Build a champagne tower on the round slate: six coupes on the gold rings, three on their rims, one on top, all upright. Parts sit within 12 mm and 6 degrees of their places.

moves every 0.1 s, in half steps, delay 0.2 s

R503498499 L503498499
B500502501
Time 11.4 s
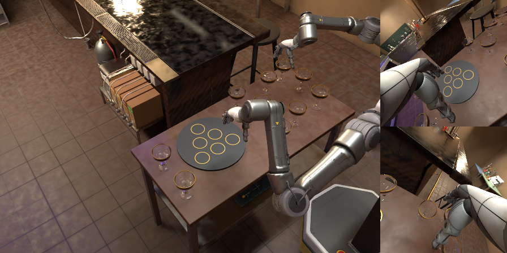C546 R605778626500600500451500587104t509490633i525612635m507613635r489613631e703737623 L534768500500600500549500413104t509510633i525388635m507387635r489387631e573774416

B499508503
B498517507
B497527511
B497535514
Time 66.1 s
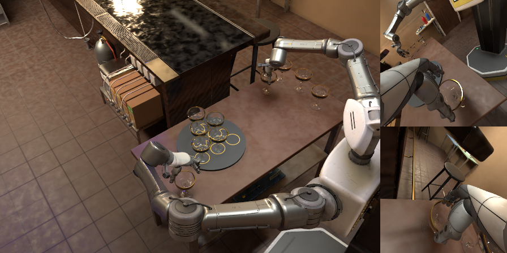C546 R589813637500600500501500600082t510500633i525597635m507600635r489597631e664734574 L477803468500600500412500452104t509509633i525389635m507389636r489389631e483737381

R502482497t500516500i499492500m500494500
R498464489t500515500
R484448466t500515500e491472496
R466444439t500515500e482466495
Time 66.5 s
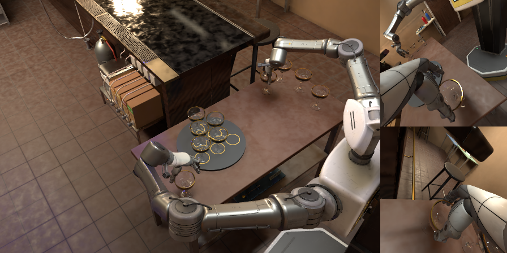C546 R589812637500600500501500600081t511503634i525599636m507602635r488599631e664733574 L477803468500600500412500452104t509509633i525389635m507389636r489389631e483737381

R453450418t500515500
R446462409t500515500
R443474402498500499500t500515500 L501500498
R442480399t500515500
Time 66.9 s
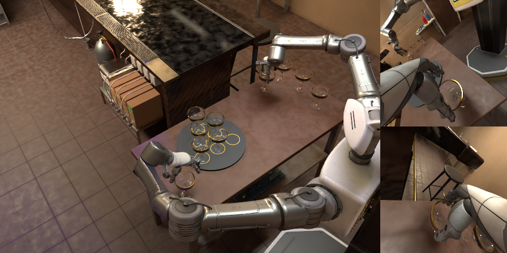C546 R583802627500600501502499600081t511503634i525599635m507602635r488599631e663727573 L477802468500600500412500452104t509509633i525389635m507389636r489389631e483736381

R441482398t500515500
R442486399t499515500
R442488399t499515500e432486491
R443492397t499515500
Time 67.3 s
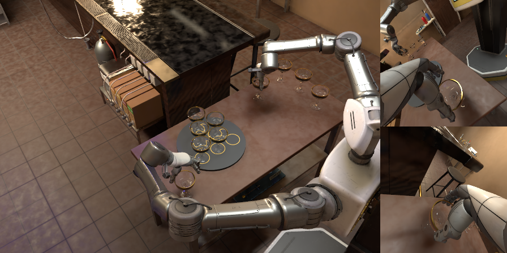C546 R571798607500600500502500600081t511503634i525599635m507602635r488599631e655723572 L477803468500600500412500452104t509509633i525389635m507389636r489389631e483737381

R442494399t499515500
R442496399t499515500r501497500
R442498399t499515500
R442502399t499515500
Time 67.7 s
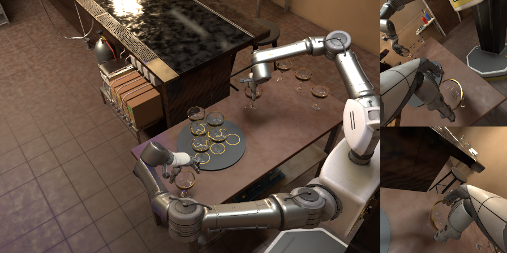C546 R559797586500600500502500600081t511503634i525599635m507602635r488599631e642720570 L477803468500600500412500452104t509509633i525389635m507389636r489389631e483737381

R444504400t499515500
R446506401t499515500
R447512402t499515500
R450518409t499515500
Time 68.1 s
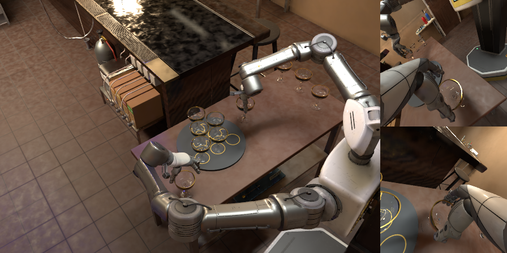C546 R547797566500600500502500600081t511503634i525599635m507602635r489599631e626720565 L477803468500600500412500452104t509509633i525389635m507389636r489389631e483737381

R463524432t499515500
R477524456t498515500
R493516481t498515500
Rt498515500
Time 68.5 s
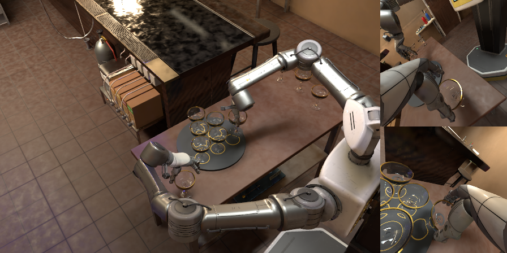C546 R537801548500600500502500600081t511503634i525599635m507602635r489599631e610723558 L477803468500600500412500452104t509509633i525389635m507389636r489389631e483737381

Rt498515500m500495500
Rt498515500
Rt498515500
Rt498515500
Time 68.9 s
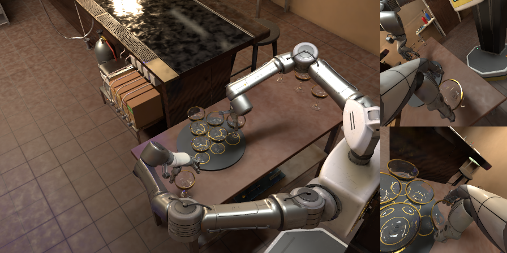C546 R535804546500600500502500600081t511503634i525599635m507602635r489599631e608724557 L477803468500600500412500452104t509509633i525389635m507389636r489389631e483737381

Rt498515500
Rt498515500
Rt498515500
R504498501t498515500
Rt498515500
Rt498515500
Rt498515500
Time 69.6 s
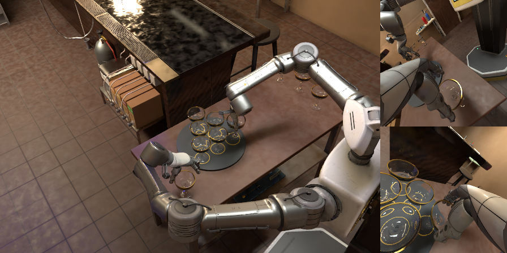C546 R535804546500600500502500600081t511503634i525599635m507602635r489599631e608724557 L477803468500600500412500452104t509509633i525389635m507389636r489389631e483737381

Rt498515500
R499502502t498515500
R493512500t498515500
R491522499t497515500
R494526498t497515500
R498522499t497515500
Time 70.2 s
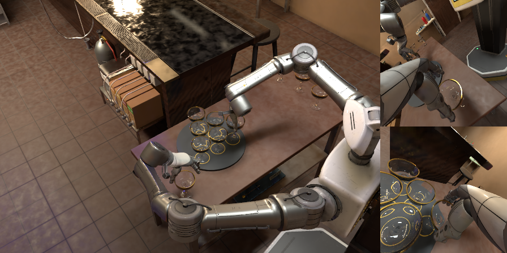C546 R534806546500600500502500600081t511503634i525599635m507602635r489599631e607725557 L477803468500600500412500452104t509509633i525389635m507389636r489389631e483737381

R500514500t497515500
R503506499t499508500i500496500m500497500r500498500
R503498499t500501500i500500501m500499500r500500501
Rt500499500i500501500m500501500r500501500
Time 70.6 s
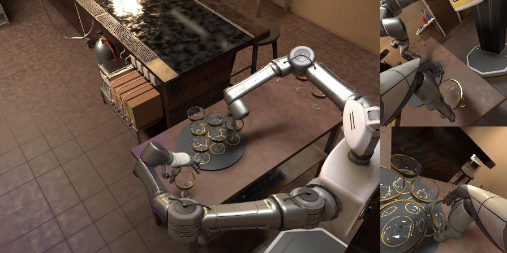C546 R533810546500600500502500600081t511503634i525599635m507602635r489599631e605728557 L477803468500600500412500452104t509509633i525389635m507389636r489389631e483737381

Rr500501500
Rt500499500i500501500m500501500r500501499
Ri500502500m500502500r500502500
Rt499495500i500505500m500505500r500505500
Rt498491500i500508500m500508500r500509500
Rt499491500i499506501m500507500r500509500
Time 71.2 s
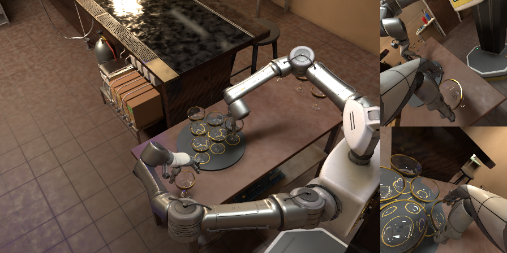C546 R533810546500600500502500600086t510500634i525601636m507604635r489601631e605728557 L477803468500600500412500452104t509509633i525389635m507389636r489389631e483737381

Ri500505500r500507500
Rt500499500m500501500r500503500
Rm500499500
hold
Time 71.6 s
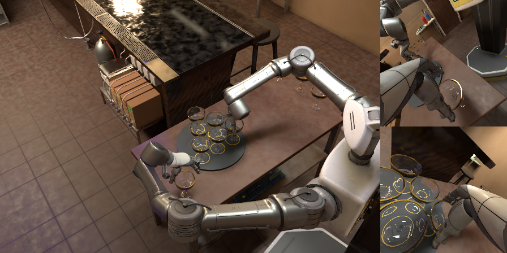C546 R533810546500600500502500600104t509491633i525611635m507612636r488612631e605728557 L477803468500600500412500452104t509509633i525389635m507389636r489389631e483737381

R503490499
R504478501
R512464503
R527456511
R552456523
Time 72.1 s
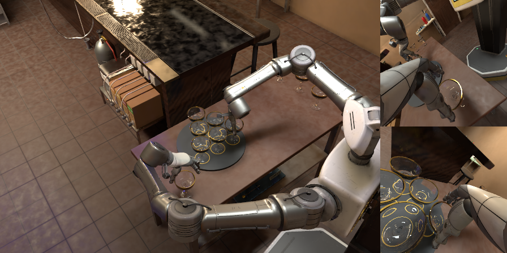C546 R533807546500600500501500600103t509491633i525611635m507611635r488612631e606727557 L477803468500600500412500452104t509509633i525389635m507389636r489389631e483737381

R581464537
R600476548
R608482550e602476534
R610486552
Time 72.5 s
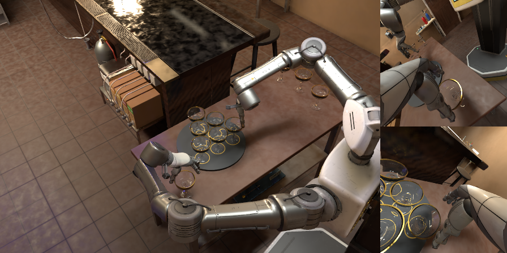C546 R545799551500600500501500600103t509491633i525611635m507611635r488612631e616721561 L477803468500600500412500452104t509509633i525389635m507389636r489389631e483737381

R610488552
R612492553
R613494551
R611494550
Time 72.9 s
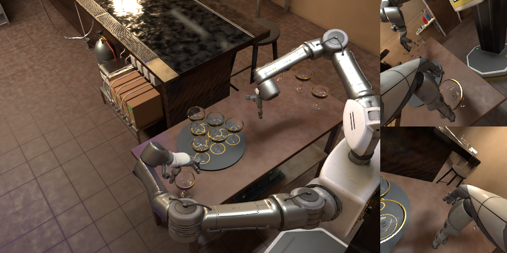C546 R567797562499600500501500600103t509491633i525611635m507611635r488612631e639717568 L477803468500600500412500452104t509509633i525389635m507389636r489389631e483737381

R610496552
R610498552
R610498552e619500480
R611498550
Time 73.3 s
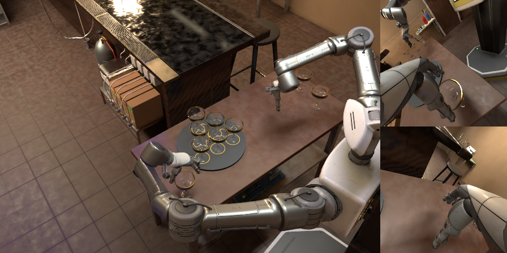C546 R590796573500600500501500600103t509491633i525611635m507611635r488612631e665716569 L477803468500600500412500452104t509509633i525389635m507389636r489389631e483737381

R609500549
R609502549
R608502550
R608504550
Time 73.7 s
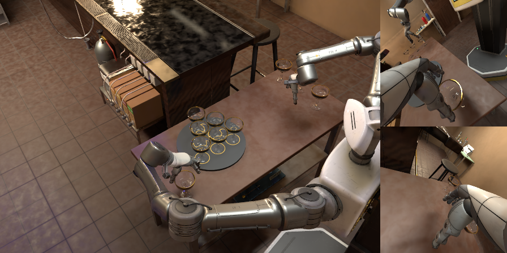C546 R612796583500600500501500600103t509491633i525611635m507611635r488612631e692717564 L477803468500600500412500452104t509509633i525389635m507389636r489389631e483737381

R610506552
R608510550
R607514549
R590516541
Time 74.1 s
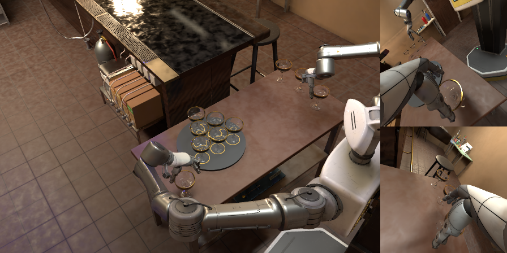C546 R634798594500600500501500600103t509491633i525611635m507611635r488612631e714720552 L477803468500600500412500452104t509509633i525389635m507389636r489389631e483737381

R567520530
R538518516
R516508506
hold
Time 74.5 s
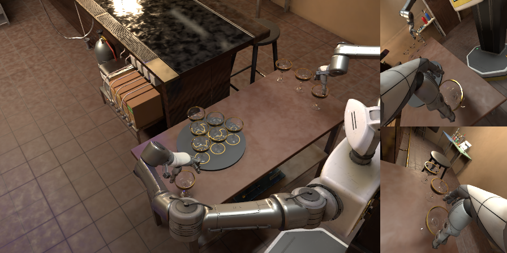C546 R651802602500600499501501600103t509491633i525611635m507611635r488612631e726722542 L477803468500600500412500452104t509509633i525389635m507389636r489389631e483737381

hold
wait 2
R499498497
R498498496
R496498495
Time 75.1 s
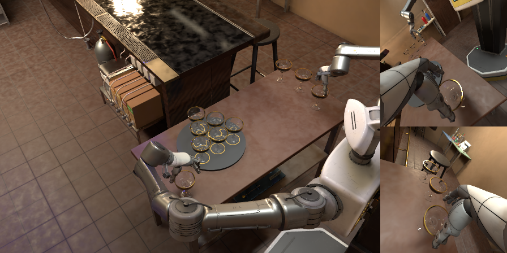C546 R652802602500600500502500600103t509491633i525611635m507611635r488612631e726722541 L477803468500600500412500452104t509509633i525389635m507389636r489389631e483737381

hold
hold
hold
R502510501
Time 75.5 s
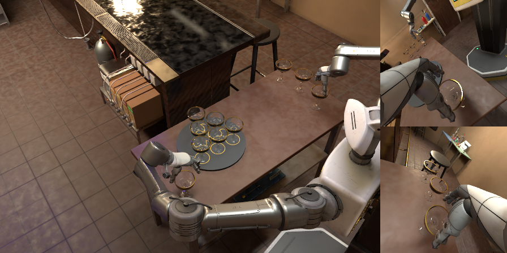C546 R651802602500600500502500600103t509491633i525611635m507611635r488612631e726722542 L477803468500600500412500452104t509509633i525389635m507389636r489389631e483737381

R502526501
R502540501
R501542498t500502500m500499500r500498500
R501534498t501506500i500497500m500495500r500494500
R501522498t501509500i500493500m500492500r500491500
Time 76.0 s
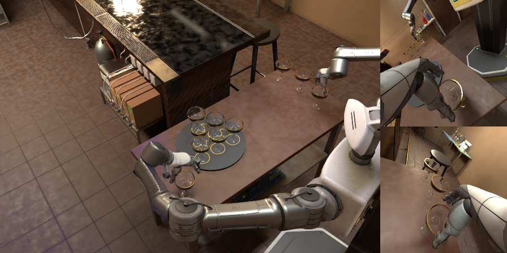C546 R651807602500600500502500600103t509491633i525611635m507611635r488612631e725722543 L477803468500600500412500452104t509509633i525389635m507389636r489389631e483737381

R501510498t502510500i500491500m500490500r500489500
Rt502510500i500490500m500489500r500489500
Rt500501500i500490500m500494500r500489500
Rt500503501i500499500m499500500r500499500
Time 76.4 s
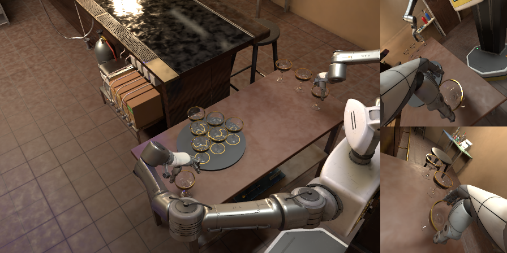C546 R651813602500600500502500600087t510500634i525603636m507603635r489602631e723723545 L477803468500600500412500452104t509509633i525389635m507389636r489389631e483737381

Rt501510501m500499500r500499500
Rt501519501i499500501m500499500r500501500
R501496498t501520500i499495501m500496500r500498500
R499482497t501517500i499493501m500494500
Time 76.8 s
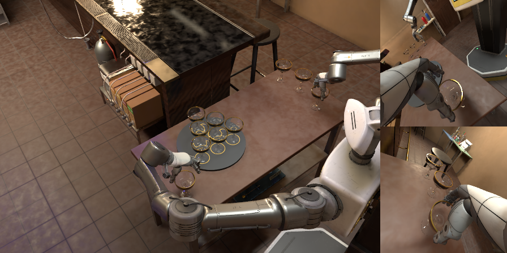C546 R651813602500600500502500600084t510500634i525599636m506602635r488598631e723723545 L477803468500600500412500452104t509509633i525389635m507389636r489389631e483737381

R491466496t500515500i499492501m500493500
R463448487t500514500
R435440478t500515500
R413442471t500515500
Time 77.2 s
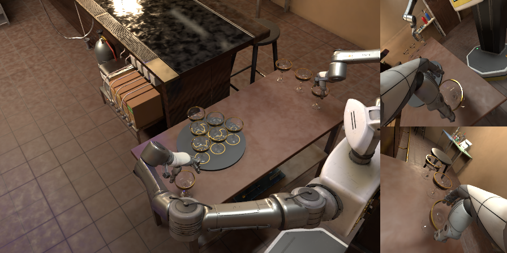C546 R651810602500600500502500600082t511504634i525601636m506603635r488600631e723722545 L477803468500600500412500452104t509509633i525389635m507389636r489389631e483737381

R401448468t500515500
R397454467t500515500e418482554
R398458466t500515500
R397458467t499515500
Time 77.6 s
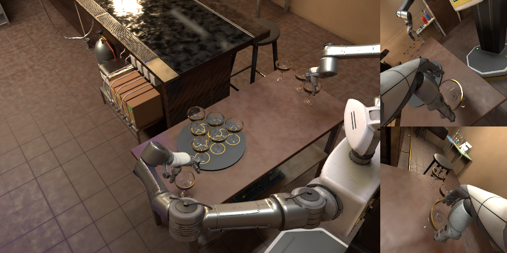C546 R634799597500600500502500600082t511503634i525600636m506603636r488600631e715721551 L477803468500600500412500452104t509509633i525389635m507389636r489389631e483737381

R396464465t499515500
R393464465t499515500
R396468465500500500500t499515500
R395468466t499515500
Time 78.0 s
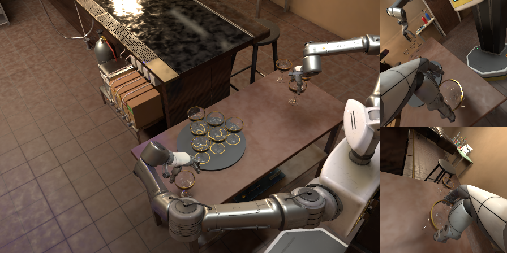C546 R613791591500600500502500600082t511503634i525600636m506603636r488600631e697717561 L477803468500600500412500452104t509509633i525389635m507389636r489389631e483737381

R395468466t499515500e386480520
R395470466t499515500e386480513
R393472465t499515500r501496501e383484506
R395474466t499515500e385488500
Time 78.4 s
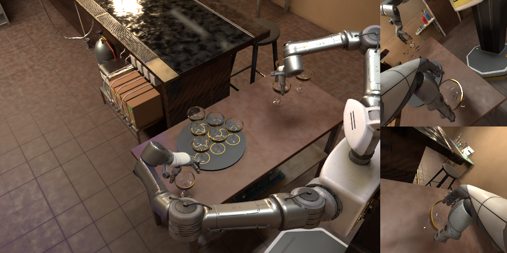C546 R591785584500600500502500600082t511503634i525600636m506603636r488599631e675713567 L477803468500600500412500452104t509509633i525389635m507389636r489389631e483737381

R395474466t498515500
R395474466t498516500r501498500
R395476463t498516500i500493500
R395476466t498516500
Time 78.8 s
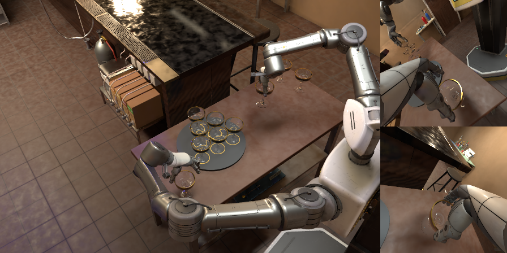C546 R569780577501600500502500600082t511503634i525600636m506603636r488599632e652710567 L477803468500600500412500452104t509509633i525389635m507389636r489389631e483737381

R395478466t498515500
R395478466t498516500
R395480466t498516500i499494501
R393482465t498516500
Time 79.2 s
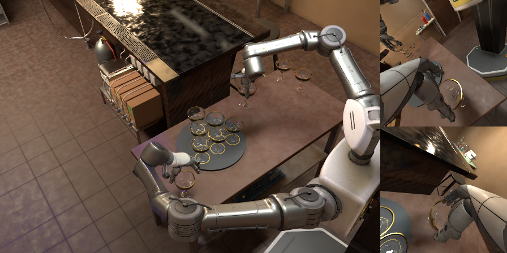C546 R547775570501600500502500600082t511503634i525600636m507603636r489600631e630709562 L477803468500600500412500452104t509509633i525389635m507389636r489389631e483737381

R395486466t498515500
R394488468t498515500
R394490468t498515500
R396496469t498515500
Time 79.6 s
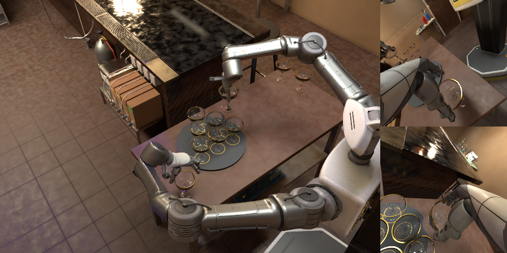C546 R524772563501600499502500600082t511503634i525600636m507603636r489600631e609711553 L477803468500600500412500452104t509509633i525389635m507389636r489389631e483737381

R405504470t498515500
R428514478t498515500
R457518488t498515500
R485512497t498515500
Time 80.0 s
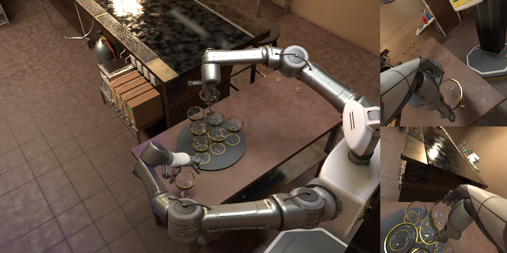C546 R502772556501600499502501600082t511503634i525600636m507603636r489600631e589716538 L477803468500600500412500452104t509509633i525389635m507389636r489389631e483736381

R499504502t498515500
Rt498515500
Rt498515500m501494500
Rt498515500
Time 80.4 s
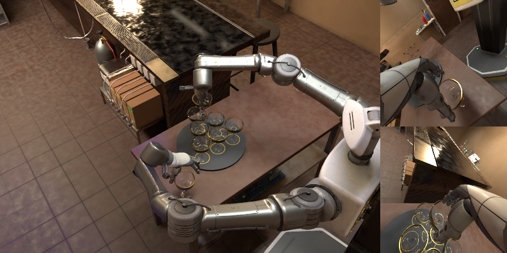C546 R496775555501600500502500600082t511503634i525600636m507603636r489600631e584720532 L477803468500600500412500452104t509509633i525389635m507389636r489389631e483736381

Rt498515500
Rt498515500m500494500
Rt498515500
R507496500t498515500
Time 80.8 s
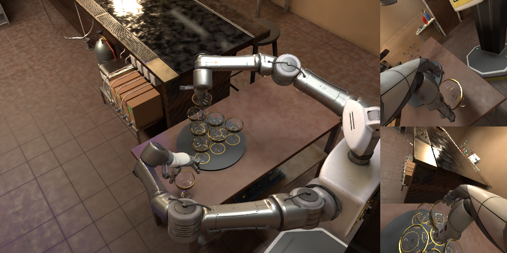C546 R496775555500600500502500600082t511503634i526600636m507603636r489600631e584720532 L477803468500600500412500452104t509509633i525389635m507389636r489389631e483736381

R509496501t498515500
Rt498515500
Rt498515500
Rt498515500
Rt498515500
